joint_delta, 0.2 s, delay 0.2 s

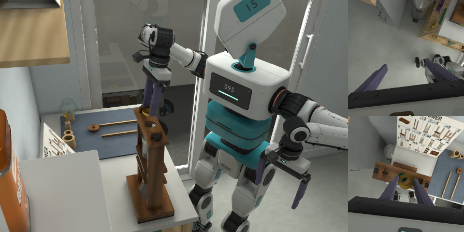R joints 125 18 -92 75 110 -104 -104, 496 -90 441, 17 -5 -98, -31 -95 0, 51. L joints 141 83 -124 124 -76 101 -139, 329 370 266, 0 0 -100, 0 -100 0, 128. Torso joints 385. Base. Camera 1129 646 1042, -60 -58 -54, -72 69 5

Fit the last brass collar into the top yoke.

R477480487502490528494490 L501501500500500501499500 B500500500
